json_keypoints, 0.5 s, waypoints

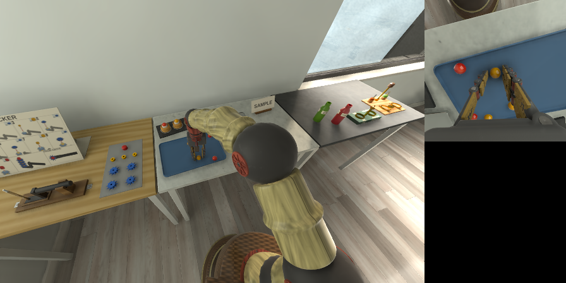R 515 342 32, -1 0 -100, -25 97 0, 38. Base. Camera 53 205 724, 64 8 -77, 13 -99 0
{"arm": {"points": [516.0, 341.9, 152.0, 522.7, 314.3, 31.9, 508.0, 370.1, 32.1]}, "base": [0.0, 0.0, 0.000]}

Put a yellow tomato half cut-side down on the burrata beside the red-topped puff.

{"arm": {"points": [515.1, 341.6, 145.4, 522.3, 314.1, 25.3, 507.4, 369.8, 25.5]}, "base": [-0.1, 0.0, 0.000]}
